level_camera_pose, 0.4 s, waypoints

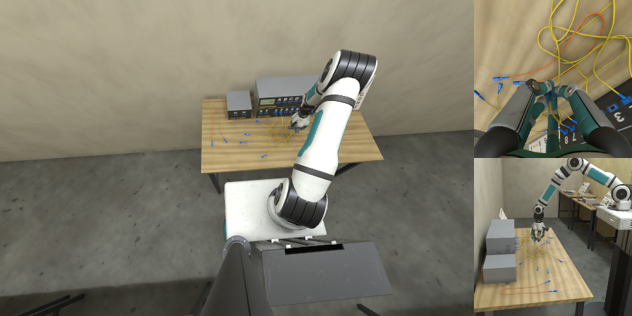R 386 860 595, 8 100 1, 24 -3 97, 24, tips 0 -11 148, 2 4 141, 14 20 147, -15 20 147, -5 7 144. Base. Camera 950, 0 91 41, 100 0 0
R597715399508600501524497597024t500500500i500500500m500500500r500500500l500500500 B500500500

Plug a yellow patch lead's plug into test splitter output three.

R598715394527596496482509598009t500513493i495496498r501500501l506493498
